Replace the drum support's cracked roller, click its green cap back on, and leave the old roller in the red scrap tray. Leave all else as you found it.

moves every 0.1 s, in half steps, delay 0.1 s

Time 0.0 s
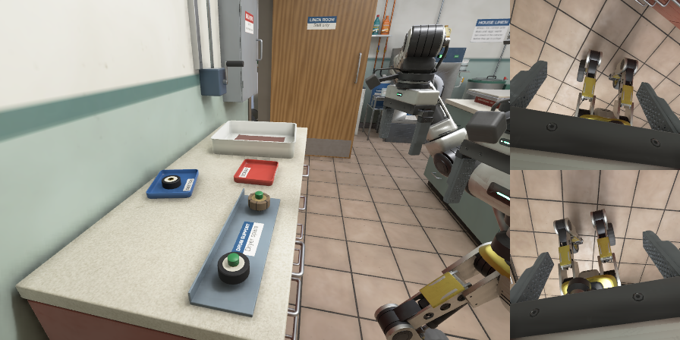C525 R582547390500600500491500600110e613510452 L575549316500600500491500600110e629510270

hold
B504500497
B514500491
B528500482
B541499474
B551498467
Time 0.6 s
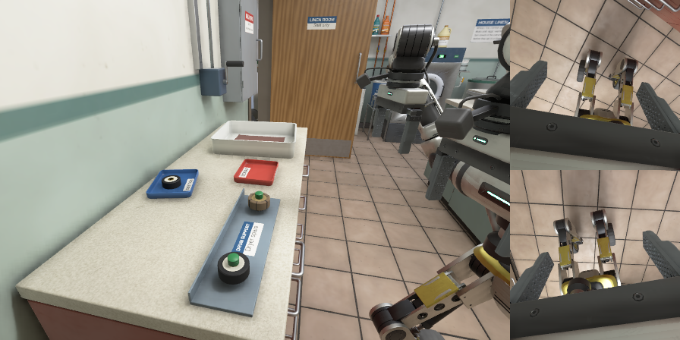C525 R575547392500600500494500600110e610510453 L566549319500600500494500600110e621510271

L498500502 B558498462
B562498459
B562498459
R500500502 B559498462
B553498466
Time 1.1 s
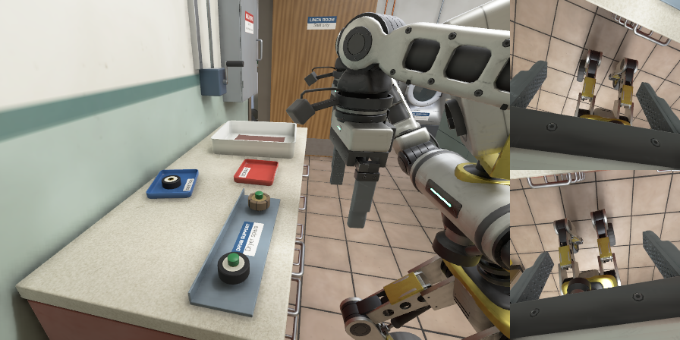C525 R548547404500600500509500600110e592510459 L528549332500600500509500600110e578510277

B543498472
B531499479
B517500488
R502498496
hold
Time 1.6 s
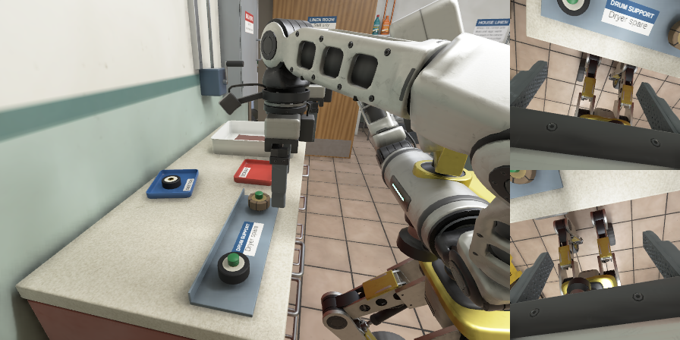C525 R534547412500600500517500599110e581510464 L508549343500600500517500599110e549510285

L502500498
hold
hold
hold
R492512495500494504460 L496512522500486500460e483506511
R485526491499488510460 L491524543500474500460e474504526
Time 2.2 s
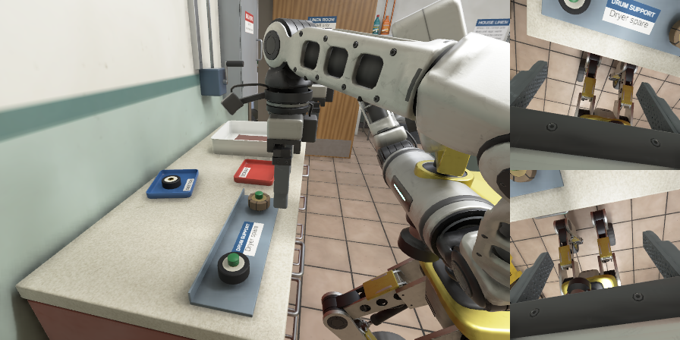C525 R535547412500600500516500599110e581510464 L509549342500600500517500599110e550510284

R481532489499484514460 L488528553500466500460
R483530489497484514460 L490526551500464500475
R483528489497482514460 L491526547500464500500
R481528489499482514467 L491524545500464500500
R483528489499482516500 L491524545500464500500
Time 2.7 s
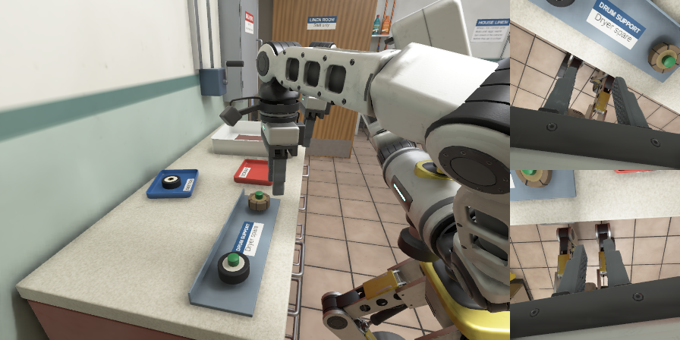C525 R530554409489599498503503600022e579513466 L507556355500600500487500599045e544509294

R485526489497482516500 L491522543502464500500e482504535
R485526491497482514500 L491522543502464500500e482506533
R483524489499482514500 L491522541500464500500
R485526489499484514500 L493522542500462500500
R485526489497484514500e501508510 L493524544500462502500
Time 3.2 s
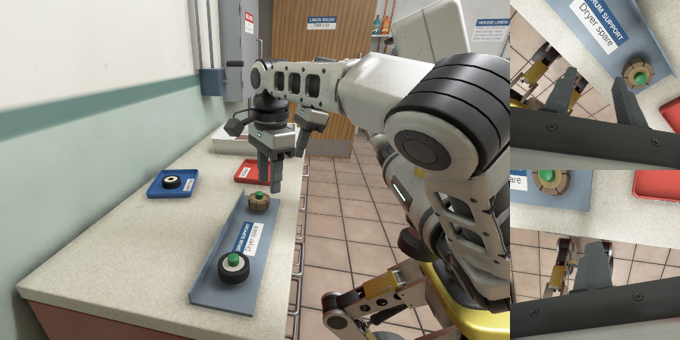C525 R525561406476597494485503599000e578516469 L504562366500600500455500589045e541509304

R483526487497482516500 L491524543500464500500
R483526489499482516500 L491524545500464500500
R483528487499482514500 L489524547502464500500
R483530487499482514500 L491526549502464500500
R483528489497486512500 L491526549500468500500
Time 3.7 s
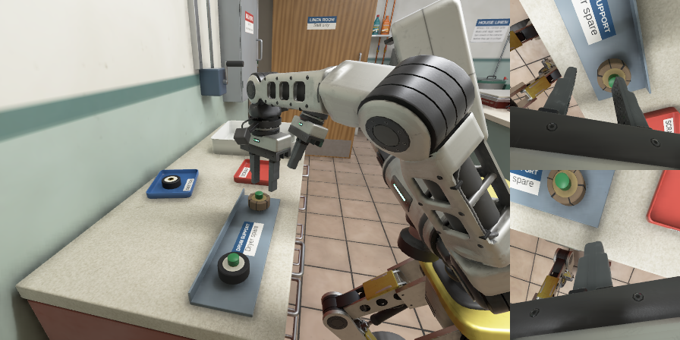C525 R521568403465593487469501595000e577518472 L502568378500600500427500569045e539510317

R487524491497490510500 L491524545500474502500e499508550
R492512493500494506500 L494514528500484502500
R498504498 L499504508
hold
R500500500 L500500500
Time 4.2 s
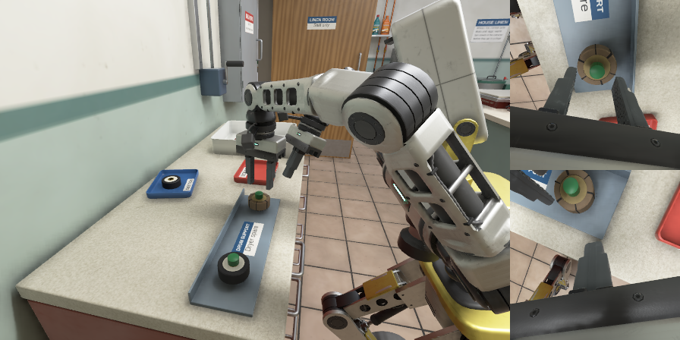C525 R518573401460590483461500592000e575521473 L500573387500600500415500553045e538512326

R498502500
R486520495 L498508502
R474542492 L498516504
R465558490e465508484 L498526504
R463564489e463508481 L498528502
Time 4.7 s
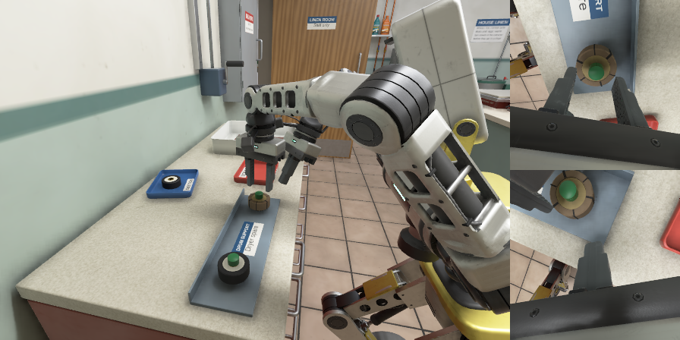C525 R514579400460590484462500592000e572522472 L500575388500600500415500553045e537513326

R472556492e469510486 L498524502
R486542495e478510492 L498520502
R496528498e490506497 L500516500
R500522500 L500512500
L500506500e492506495
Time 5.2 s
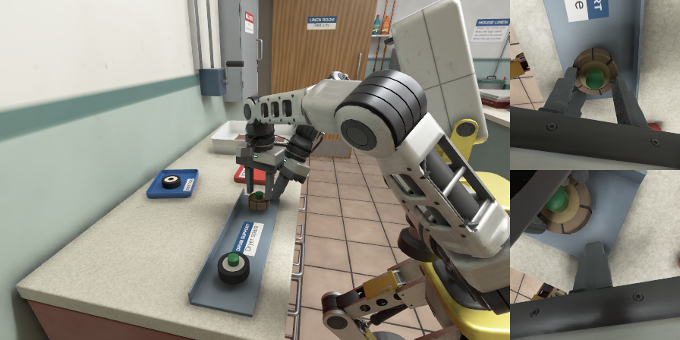C525 R509590398459590483462500592000e565524469 L500581388499600500416500553045e536514327

L498504500
hold
hold
R500516500 L500500500500500498460
L500500500500500498460
L498500500500500500460
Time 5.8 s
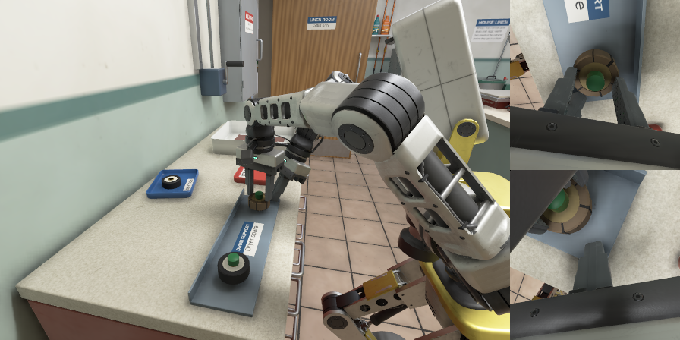C525 R509590398458589483462500592000e565524469 L500582388500600500415500553040e535515326

hold
L500498500
L500490500
L500480500
L500470500
L500462500
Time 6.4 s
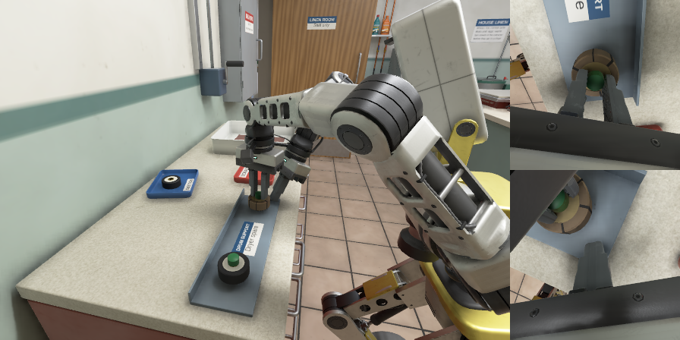C525 R509590398459590483462500592000e565524469 L500581388500600500415500553020e535515326

L498466500
R500512500 L498464500
R500502500 L498476500
R502488498 L498492500
R517478485503500492500
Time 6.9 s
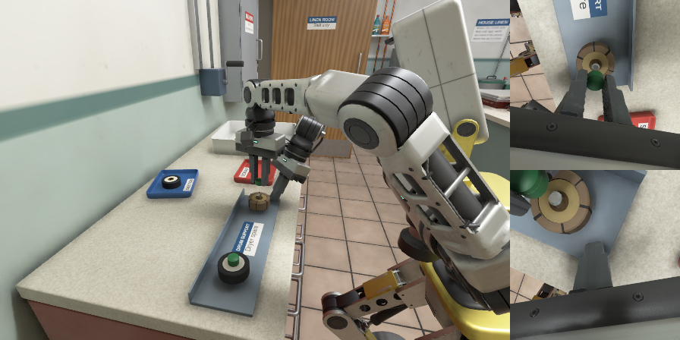C525 R509590398459590483462500592000e565524469 L500572388500600500415500553020e537513326

R530472472505500488500
R522484477505498490500
hold
R502500500500500498500
hold
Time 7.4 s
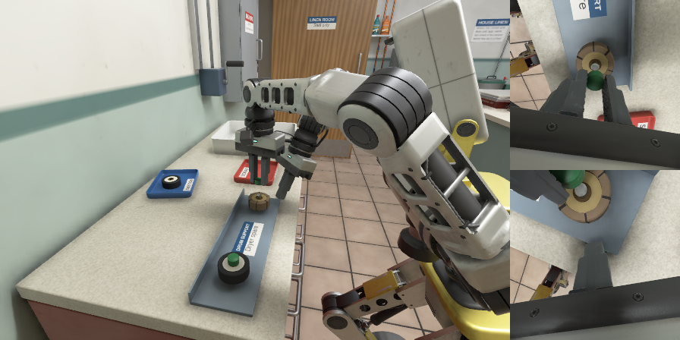C525 R514586394465593486461500592000e564521465 L500571388500600500415500553020e537513326

hold
R498500500500500500540 L479500487
R498500500500500500540 L454498471
R500502500500500500540 L435498457
R500500500500500500538 L425498451e467530482
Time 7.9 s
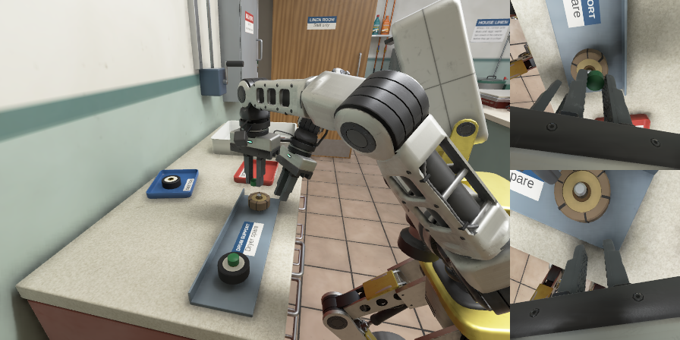C525 R514586394466593486461500592036e564521465 L495571385500600500416500553020e535515325

R500500500 L419498448
R496500498 L421498448
R482500493 L437498458
R465500486 L452498469
R449502478e470500468 L473498484
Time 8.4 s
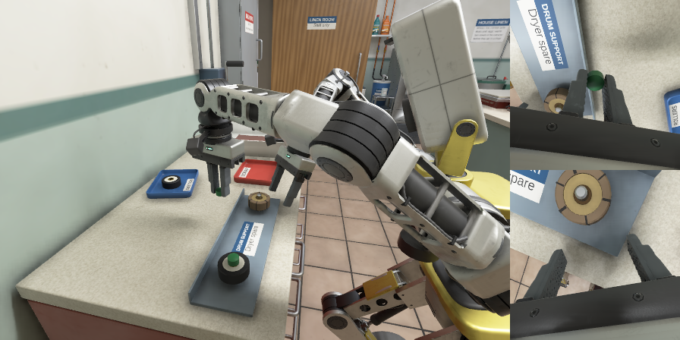C525 R512586393466593486461500592074e563521464 L476570372500600500415500553020e527523322

R444500476
R453500481
R467500486
R482500493
hold
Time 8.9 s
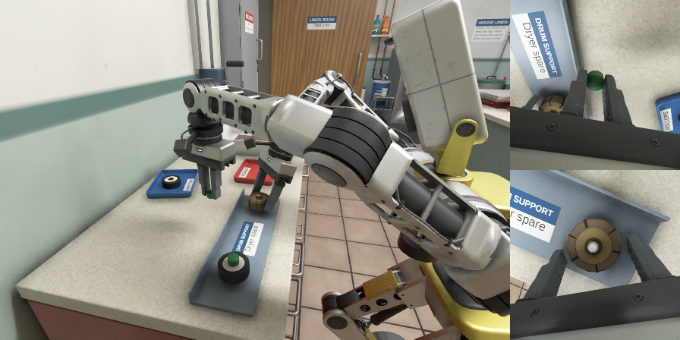C525 R500586388466593486461500592074e556522457 L472570370500600500415500553020e526524323

hold
R500500500
hold
R500500500500500500460
R500500502500500500460
R498500504500500500460
R500500502500500500490
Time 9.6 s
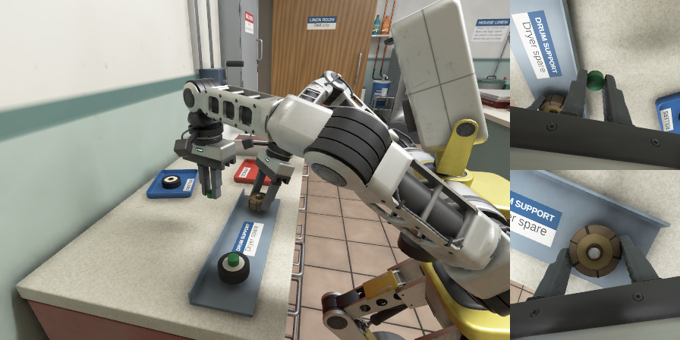C525 R499586388466593486461500592057e555523456 L472570370500600500415500553020e526524323

R500490500500500500490
R500472500500500500490
R500454500
R500446500
R500448500e514482495
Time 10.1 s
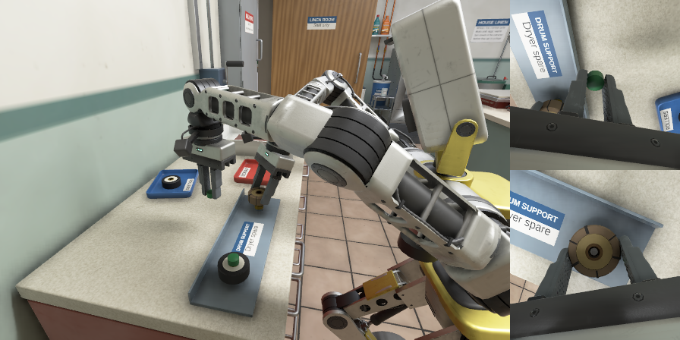C525 R499581388466593486461500592057e556522457 L472570370500600500415500553020e526524323

R500454500
R500468500
R500486500
hold
hold
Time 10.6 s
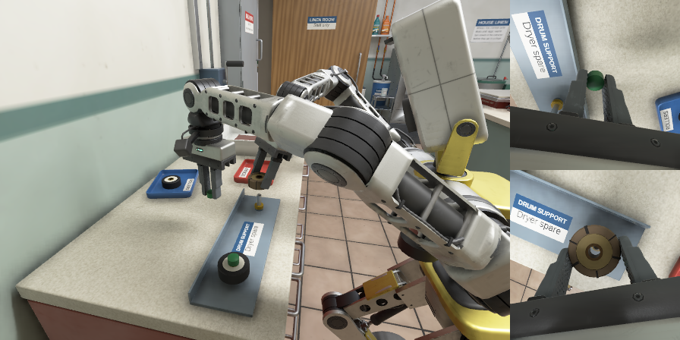C525 R499571388466593486461500592057e559519456 L472570370500600500415500553020e526524323

B499500501
B499500509
B500500523
R500500498 B500500539
R498500496 L498502496 B500500553
B500500564
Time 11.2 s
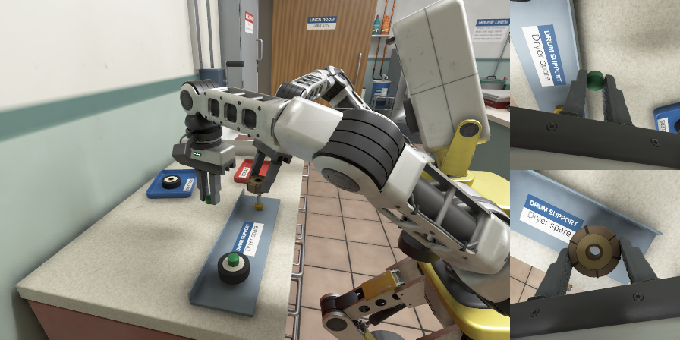C525 R498571382467593484455500590057e553519453 L473570362500600500412500548020e529524318

B500500570
B500500571
B500500567
B500500560
B500500549
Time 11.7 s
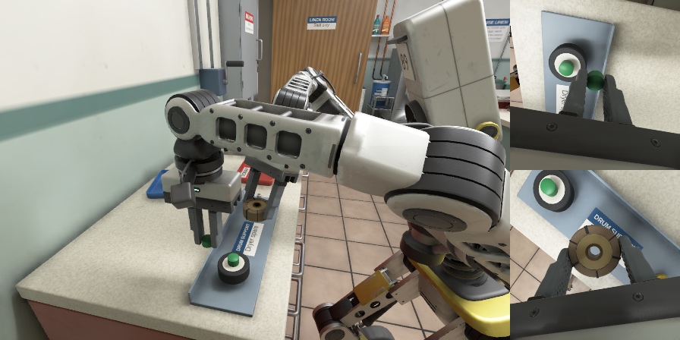C525 R498571354472593476435500576057e534519436 L478570328500600500403500525020e544524300

B500500535
R500500502 B500500518
L500500502
R500500504 L500500504
hold
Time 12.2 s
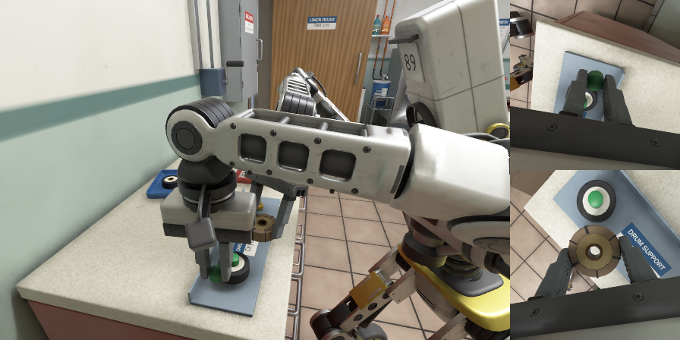C525 R500571342475593473427500568057e526519428 L483570314500600500401500514020e551524293

hold
hold
R500484526500506500500
R498470554500514500500
R498472586500520500500
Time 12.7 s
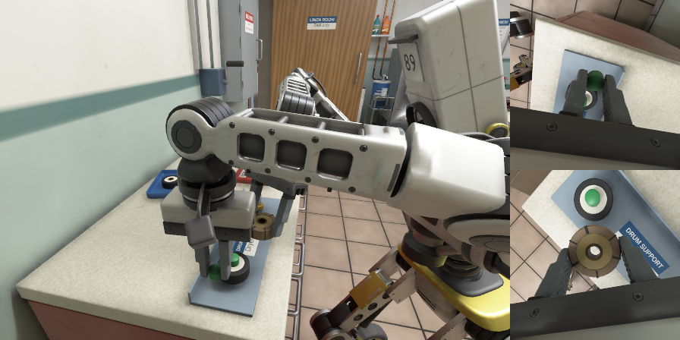C525 R500570344474593473428500569057e527519430 L483570315500600500401500514020e551524294

R499488604500524500500e532504584
R498496614500528500500e538510591
R498498616502530500500e538518587
R496500616502530500500e538524585
R498500616500532498500e540532581
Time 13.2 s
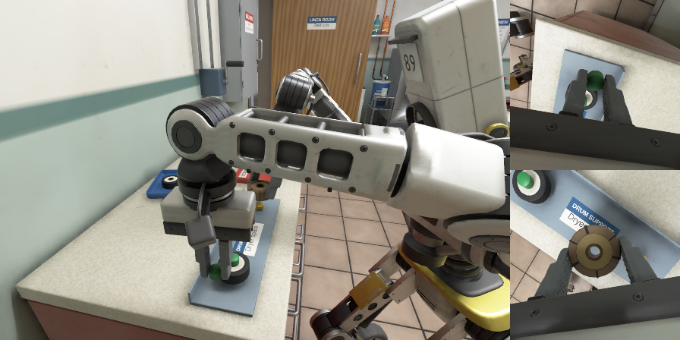C525 R499566371468593479445500584057e536521452 L483570315500600500401500514020e551524294

R498500616500534498500e533546578
R498500616502534500500e527560572
R498500616502534500500e525568566
R498500618502534500500e528570560
R498498618502534500500
